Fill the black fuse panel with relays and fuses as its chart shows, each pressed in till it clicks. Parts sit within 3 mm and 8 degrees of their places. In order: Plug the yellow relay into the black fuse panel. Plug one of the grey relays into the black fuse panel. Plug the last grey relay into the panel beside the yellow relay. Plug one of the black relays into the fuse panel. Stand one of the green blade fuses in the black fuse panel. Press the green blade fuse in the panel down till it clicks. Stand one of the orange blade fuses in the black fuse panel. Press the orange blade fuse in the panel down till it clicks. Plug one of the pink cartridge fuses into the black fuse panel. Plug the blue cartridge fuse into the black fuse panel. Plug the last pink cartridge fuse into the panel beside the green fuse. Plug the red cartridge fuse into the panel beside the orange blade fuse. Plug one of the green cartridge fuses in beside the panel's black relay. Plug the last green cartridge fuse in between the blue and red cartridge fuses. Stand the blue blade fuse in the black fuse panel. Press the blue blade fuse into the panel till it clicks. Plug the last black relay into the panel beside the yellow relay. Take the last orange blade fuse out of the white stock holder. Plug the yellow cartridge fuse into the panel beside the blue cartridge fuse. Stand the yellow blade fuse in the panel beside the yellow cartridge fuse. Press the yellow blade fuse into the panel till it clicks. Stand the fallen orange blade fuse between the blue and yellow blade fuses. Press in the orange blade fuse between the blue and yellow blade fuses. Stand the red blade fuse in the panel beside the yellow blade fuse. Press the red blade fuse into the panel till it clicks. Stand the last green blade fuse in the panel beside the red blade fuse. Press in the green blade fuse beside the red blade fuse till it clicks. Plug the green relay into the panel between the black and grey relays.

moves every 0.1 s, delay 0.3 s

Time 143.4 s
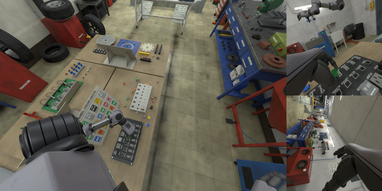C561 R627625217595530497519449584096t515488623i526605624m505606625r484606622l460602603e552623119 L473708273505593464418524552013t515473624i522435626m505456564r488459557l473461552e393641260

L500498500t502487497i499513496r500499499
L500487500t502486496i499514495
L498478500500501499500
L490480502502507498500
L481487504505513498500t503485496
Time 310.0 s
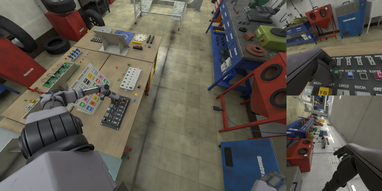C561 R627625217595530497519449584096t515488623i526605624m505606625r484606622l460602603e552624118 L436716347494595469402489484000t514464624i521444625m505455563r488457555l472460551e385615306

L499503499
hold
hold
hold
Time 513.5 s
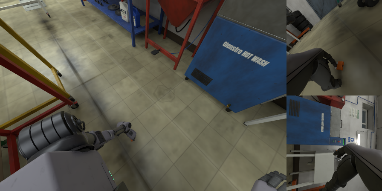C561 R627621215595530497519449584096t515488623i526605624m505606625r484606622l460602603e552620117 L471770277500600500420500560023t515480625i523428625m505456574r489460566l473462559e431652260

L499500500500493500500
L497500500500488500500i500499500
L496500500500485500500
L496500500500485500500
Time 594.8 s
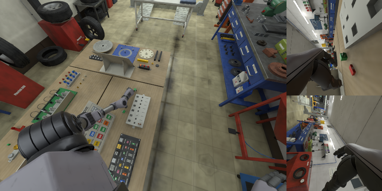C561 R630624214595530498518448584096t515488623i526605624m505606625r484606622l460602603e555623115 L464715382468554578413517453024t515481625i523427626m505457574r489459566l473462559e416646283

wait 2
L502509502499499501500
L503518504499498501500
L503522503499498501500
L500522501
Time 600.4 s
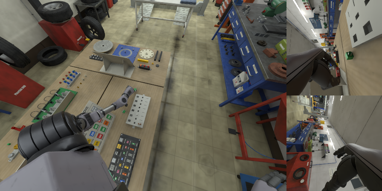C561 R630624214595530498518448584096t515488623i526605624m505606625r484606622l460602603e555623115 L465708383466554577414515451014t513474624i522436625m505455563r488457556l472460551e414646282

Lt503488498 B483442551
B483441553
B484442551
B485447547
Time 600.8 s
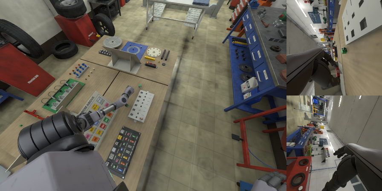C561 R624623212595530496519448583096t515488623i526605624m505606625r484606622l460602603e548622114 L460707382467555577414515452014t513474624i522436625m505455563r488457556l472460551e408645282

B488457539
B490467530
B494481517
hold
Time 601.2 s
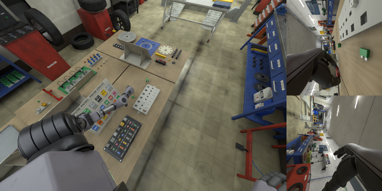C561 R629623216595530498518449584096t515488623i526605624m505606625r484606622l460602603e555622118 L462707383465555576415515450014t514474624i522436625m505455563r488457556l472460551e412644283

hold
hold
hold
hold
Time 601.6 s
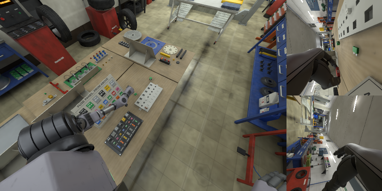C561 R627622212595530497519449584096t515488623i526605624m505606625r484606622l460602603e551621115 L464707383467554577414515452014t514474624i522436625m505455563r488457556l472460551e411644282

hold
L500498488496501500500
L500496474492502499500
L499494460488504498500t503486496i499513496
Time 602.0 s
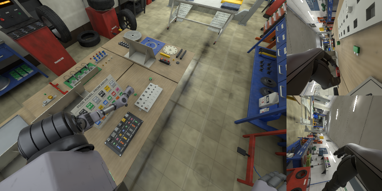C561 R627622212595530497519448584096t515488623i526605624m505606625r484606622l460602603e551621114 L464707383467554577414515452014t514474624i522436625m505455563r488457556l472460551e412644282

L499492454486505498500t504483495i499515495
L499491452484505499500t504481495i499517494
L500492453483506499500t503479494i498520493
L501493456483507499500t504477493i498523491
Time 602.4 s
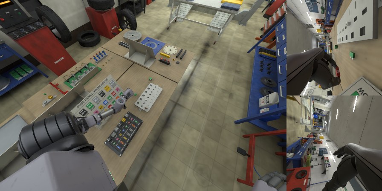C561 R627622212595530497519448584096t515488623i526605624m505606625r484606622l460602603e551621114 L464705370471565570412511454013t514474624i522436625m505455563r488457556l472460551e406644275

L501494458483507500500t504474492i498525490
L502495460483508501500
L503495463483508501500
L503494465482508501500t506475492
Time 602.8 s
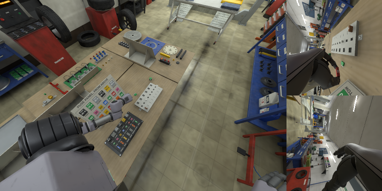C561 R627622212595530497519449584096t515488623i526605624m505606625r484606622l460602603e551621114 L464702353477579557409503460013t513473624i522436625m505455563r488457556l472460551e396640264

L503495467483508502500
L504496467483508502500
L504496468482508502500
L504496469482508502500
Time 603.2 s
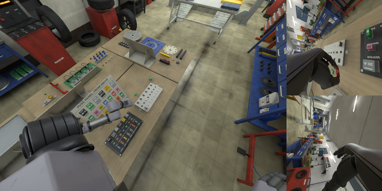C561 R627622212595530497519449584096t515488623i526605624m505606625r484606622l460602603e551621114 L465700335482590539404494471012t512473624i522436625m505455563r488457556l472460551e390636261

L503497470483508502500
L503498469483508502500
L503498469483509502500t507475491
L503498470483509502500
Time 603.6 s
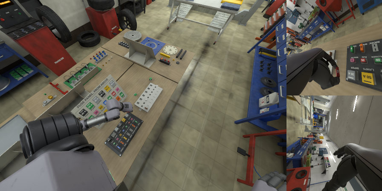C561 R627622212595530497519448584096t515488623i526605624m505606625r484606622l460602603e551621114 L467699319483597516402485488012t513473624i522436625m505455563r488457556l472460551e387633264

L503499471483508502500
L502501471482508502500
L502502472483508502500
L502502472483508502500
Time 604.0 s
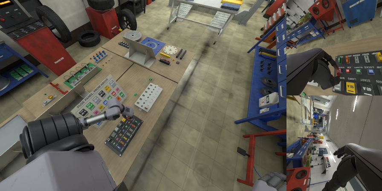C561 R627622212595530497519448584096t515488623i526605624m505606625r484606622l460602603e551621114 L468698304481598495402482505012t514473624i522436626m505455563r488457556l472460551e386633267

L502504471482508502500
L501507473483508501500
L501510474483508501500
L501516477485507501500
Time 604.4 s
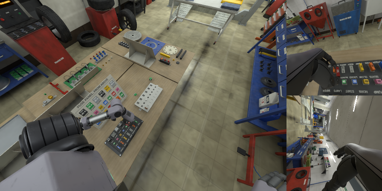C561 R627622212595530497519449584096t515488623i526605624m505606625r484606622l460602603e551621114 L469698291478594475404483521012t514473624i522436626m505455563r488457556l472460551e390635267

L501520482488505501500
L500520490493503501500t506479493i498522491
L500518497t506477493i498524490
L500515500t505478493i498522491
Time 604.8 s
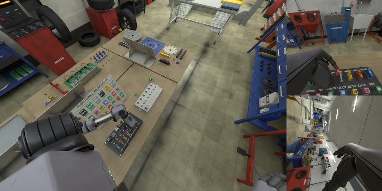C561 R627622212595530497519448584096t515488623i526605624m505606625r484606622l460602603e551621114 L470703279473586457407489535012t514473624i522436626m505455563r488457556l472460551e397641264

L500511500t504486497i499515495m500499499
L499506501t504489497i499512496
hold
Lt502488497
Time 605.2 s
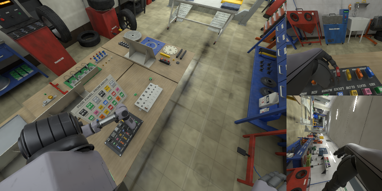C561 R627622212595530497519448584096t515488623i526605624m505606625r484606622l460602603e551621114 L470709277472584454408490538013t515473624i522436626m505455563r488457556l472460551e403644261

hold
hold
hold
hold
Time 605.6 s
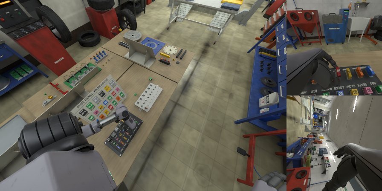C561 R627622212595530497519448584096t515488623i526605624m505606625r484606622l460602603e551621114 L469711278472584454408489537014t516474624i522436626m505455562r488457556l472460551e403645261

L501500500499503498500
L502501500498505497500
L502501500498504498500
L501501500
L500503500
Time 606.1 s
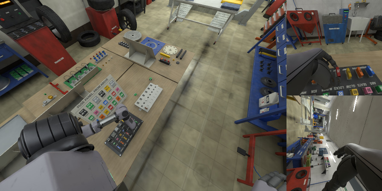C561 R627622212595530497519449584096t515488623i526605624m505606625r484606622l460602603e551621114 L469711277472584454408490539014t515474624i522436625m505455562r488457556l472460551e404645261

L500506500
L500506499
L499506499
L499504499t501487497
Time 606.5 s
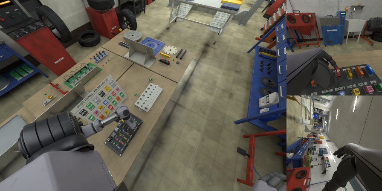C561 R627622212595530497519448584096t515488623i526605624m505606625r484606622l460602603e551621114 L470711278472584454410493542014t515474624i522436625m505455562r488457556l472460551e405645262

L499503499
Lt501485496i499514495
L499502499t502482495i499517494
Lt502480494i499519493
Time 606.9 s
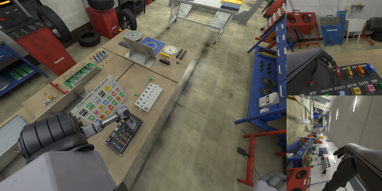C561 R627622212595530497519448584096t515488623i526605624m505606625r484606622l460602603e551621114 L470713277472584453410493542014t515474624i522436625m505455562r488457556l472460551e406646261

Lt502478493i498521492
Lt503473491i498526489m500500501
L499502500t504472491
L499503500i498527488
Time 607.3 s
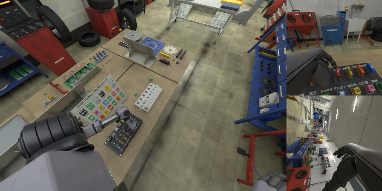C561 R627622212595530497519448584096t515488623i526605624m505606625r484606622l460602603e551621114 L470714277472584454410493542014t515474624i522436625m505455562r488457556l472460551e406646261

L499504499t504472490
L499505498
L499505499
Lt503478493i498520492
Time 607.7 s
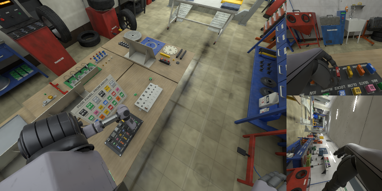C561 R627622212595530497519448584096t515488623i526605624m505606625r484606622l460602603e551621114 L470714277472584453410493542013t514473624i522437625m505454563r488457556l472460551e406646261

Lt501493499i499507498
Lt500501500i500499500
L499502499
L499500500
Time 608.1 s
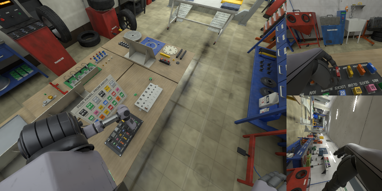C561 R627622212595530497519448584096t515488623i526605624m505606625r484606622l460602603e551621114 L470715277472584453409493542013t514473624i522436625m505454563r488457556l472460551e407646261

L500499501t500501500i500499500
L500498501501501500500t500503500i500498500
L500492499507501496500t500504500i500495500m500501503r500501503l500501503
L499485498513500492500t501502500m500502507r500502506l500501504
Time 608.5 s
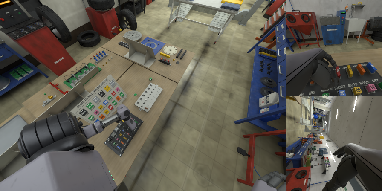C561 R627622212595530497519449584096t515488623i526605624m505606625r484606622l460602603e551621114 L470715277472584454410493542016t514476624i522434625m505454563r488457556l472460551e407646261

L498481496516500490500m500502507r500503507l500501505
L500483495517500489500m500500506r500501505l500501505
L505490493516500489500m500500504r500500504l500501504
L508496490516500490500m500500503
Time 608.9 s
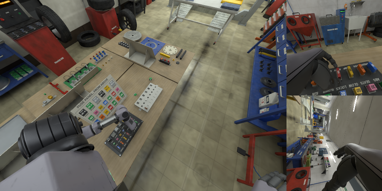C561 R627622212595530497519448584096t515488623i526605624m505606625r484606622l460602603e551621114 L470712277476589462409494542021t514479624i523430625m505456566r488459559l473461553e402644258

L510500490517500490500r500500502
L509502490516500490500m500500501l500500501
L506503494510500494500
L502504498
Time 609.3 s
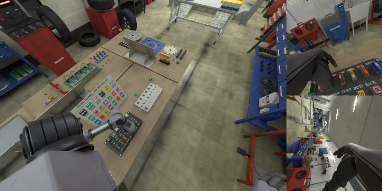C561 R627622212595530497519448584096t515488623i526605624m505606625r484606622l460602603e551621114 L472707276491598485409498541021t515479624i523429625m505457573r489460565l473462559e396640246

L500504501
L499504500
L499503499
L499504498
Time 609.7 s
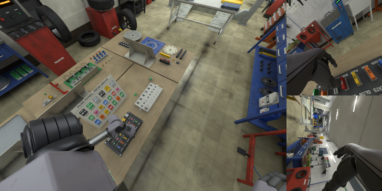C561 R627622212595530497519449584096t515488623i526605624m505606625r484606622l460602603e551621114 L475708274500600500409500541021t515479624i523429625m505457574r489460566l473462560e398638233

hold
hold
Lt501500501
L500503499
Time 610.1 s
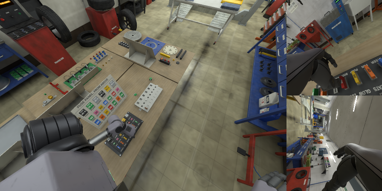C561 R627622212595530497519448584096t515488623i526605624m505606625r484606622l460602603e551621114 L475709274500600500409500541021t515478624i523429625m505457574r489460566l473462560e398638233

hold
L500504499
L500505498
L500506498
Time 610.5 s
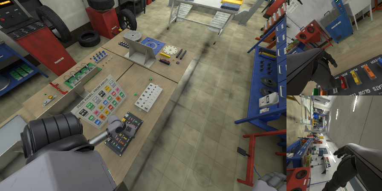C561 R627622212595530497519448584096t515488623i526605624m505606625r484606622l460602603e551621114 L474709274499600500409499541021t515478624i523429625m505457574r489460566l473462560e398638233

L500507497
Lt501499500
L499506498
L499506498t501497500
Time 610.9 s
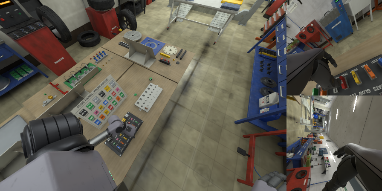C561 R627622212595530497519448584096t515488623i526605624m505606625r484606622l460602603e551621114 L475709274499600500409499541021t515479625i523429625m505457574r489460566l473462560e399638232

hold
L499507497t501497500
hold
Lt501497500
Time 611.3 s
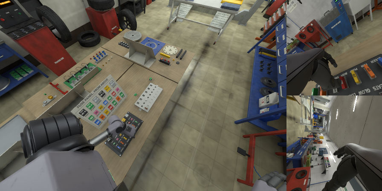C561 R627622212595530497519448584096t515488623i526605624m505606625r484606622l460602603e551621114 L474710274499600501409499541022t515480624i523429625m505457574r489460566l473462560e399639232

hold
hold
L500502499
L500497500t501500500
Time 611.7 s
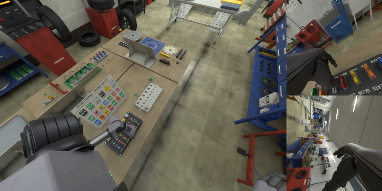C561 R627622212595530497519448584096t515488623i526605624m505606625r484606622l460602603e551621114 L474710273499600501409499541019t515477624i523429625m505457574r489460566l473462560e399639232

L501487502499499499500t502501500
L501478507500497499500t500501500
L502478520501491500500t499502500
L503483532501486501500t499499500i500501500
